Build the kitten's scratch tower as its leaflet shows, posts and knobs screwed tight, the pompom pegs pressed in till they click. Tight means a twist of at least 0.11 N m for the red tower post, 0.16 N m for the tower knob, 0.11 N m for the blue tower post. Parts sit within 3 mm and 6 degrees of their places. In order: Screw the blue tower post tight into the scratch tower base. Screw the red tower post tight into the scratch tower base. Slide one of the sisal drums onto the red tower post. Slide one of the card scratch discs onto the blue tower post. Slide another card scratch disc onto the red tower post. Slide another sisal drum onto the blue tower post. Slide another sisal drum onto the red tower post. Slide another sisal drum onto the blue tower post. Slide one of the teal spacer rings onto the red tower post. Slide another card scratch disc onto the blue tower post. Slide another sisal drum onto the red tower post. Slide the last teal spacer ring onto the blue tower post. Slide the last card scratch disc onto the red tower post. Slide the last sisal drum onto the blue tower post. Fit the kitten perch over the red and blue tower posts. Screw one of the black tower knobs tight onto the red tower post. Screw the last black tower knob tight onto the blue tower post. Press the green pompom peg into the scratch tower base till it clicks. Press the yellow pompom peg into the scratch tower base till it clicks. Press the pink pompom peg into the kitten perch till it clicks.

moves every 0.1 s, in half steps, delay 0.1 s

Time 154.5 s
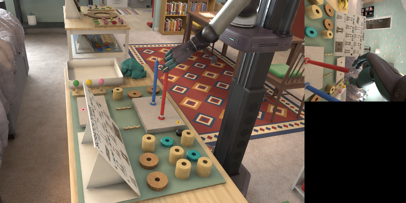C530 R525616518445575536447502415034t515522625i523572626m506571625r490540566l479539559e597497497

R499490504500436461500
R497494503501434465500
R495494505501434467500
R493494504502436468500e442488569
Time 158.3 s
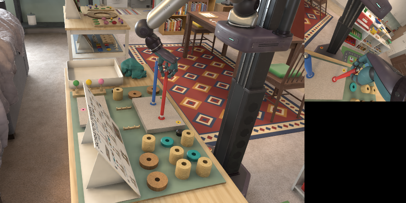C530 R524625518500600500600500493010t515534624i524559626m506559625r490542557l479540552e557510510

R501498504498644499500
R501498504498644501500
R501498504498642501500
R501498502499642502500t503510497
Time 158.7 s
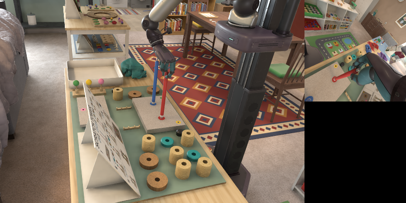C530 R524625519500600500560500420010t515534624i524559626m506559625r490542556l478541551e553505519

R501498502500642500500t503512496i498492497m500496498
R501498502500644500500t503513496i498491497
R501498502499640502500t502514495m500496498
R501498502499636502500e552468477
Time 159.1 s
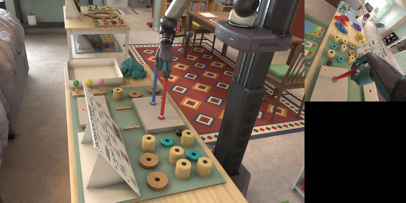C530 R524625519501600500479500402010t515534624i524559626m506559624r490542556l478541551e557496524

R501498502501632502500
R501498502501630502500e584492425
R501498502501630502500
R501498502501630502500e626520391
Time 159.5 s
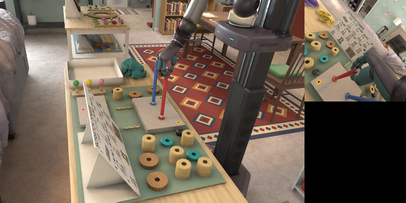C530 R525625519500600500416500446010t515534624i524559626m506559624r490542556l478541551e566491518

R501498504501632502500
R501498504501634502500t503512497i498492498m500498500
R501500502499636502500t502511497i498493498m500499500
R501498498499636502500t501512496i498492497e682654383
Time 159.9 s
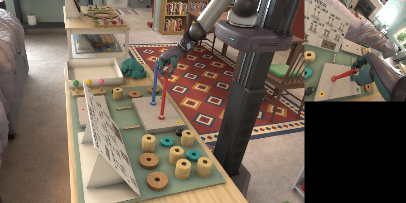C530 R525625519500600501402500521010t516533624i524559626m506557624r490542556l478541551e589496500

R499498496499636502500t501515495i498491496m500497498
R499498496502640501500
R499498498502642501500i498491497
R496498499502644501500t504514496
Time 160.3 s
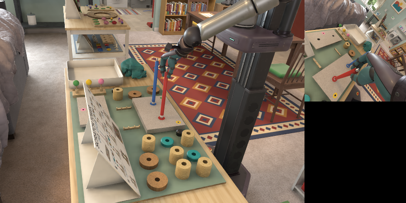C530 R525625518500600499449501586009t514534624i524559626m506558624r490542556l478541551e613521483

R496498501502644499500
R495498503502644499500
R495498503501644498500
R497498505501644498500e368516531
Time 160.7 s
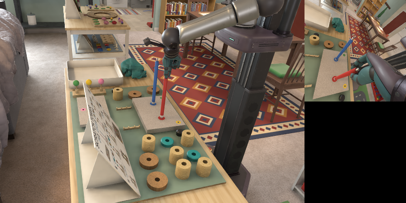C530 R525625518499600500532500595009t515535624i524560626m506558624r490542556l478541551e600533481

R497498505498644499500
R496498507499644498500
R496498507499630498500e403490544
R498498508499586498500
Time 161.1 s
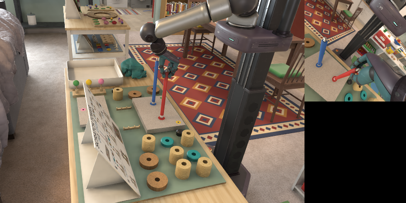C530 R524625518500600501592500539009t515535624i524560626m506558624r490542556l478541551e579535487

R498498506498542499500t502508498i499493498m500497499
Rt501502500i500498500m500499500
R501498504500504500500t500499500i500502500m500502500
Rt500497500i499504500m500504500
